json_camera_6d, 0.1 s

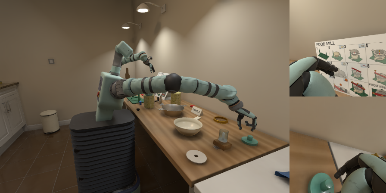R 515 160 689, 7 97 23, 86 6 -51, 21, tips 13 16 105, 13 63 105, 5 36 62. L 85 -263 1439, 34 93 12, -35 25 -90, 81, tips 13 10 103, 18 -89 104, 3 -90 105. Base. Camera 1210, -2 -97 -25
{"right": {"position": [0.515, 0.160, 0.689], "rotation": [0.514, -0.229, 0.827, 0.856, 0.063, -0.514], "gripper": 0.021, "thumb": [0.013, 0.016, 0.105], "index": [0.013, 0.063, 0.105], "middle": [0.005, 0.036, 0.062]}, "left": {"position": [0.085, -0.263, 1.439], "rotation": [0.871, -0.268, -0.411, -0.351, 0.247, -0.903], "gripper": 0.081, "thumb": [0.013, 0.010, 0.103], "index": [0.018, -0.089, 0.104], "middle": [0.003, -0.090, 0.105]}, "base": [0.000, 0.000, 0.000]}

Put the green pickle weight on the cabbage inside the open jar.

{"right": {"position": [0.518, 0.163, 0.686], "rotation": [0.514, -0.229, 0.827, 0.855, 0.063, -0.514], "gripper": 0.021, "thumb": [0.013, 0.016, 0.105], "index": [0.013, 0.063, 0.105], "middle": [0.006, 0.036, 0.062]}, "left": {"position": [0.085, -0.263, 1.439], "rotation": [0.871, -0.269, -0.411, -0.351, 0.247, -0.903], "gripper": 0.081, "thumb": [0.013, 0.010, 0.103], "index": [0.018, -0.089, 0.104], "middle": [0.003, -0.089, 0.105]}, "base": [0.000, 0.000, 0.000]}
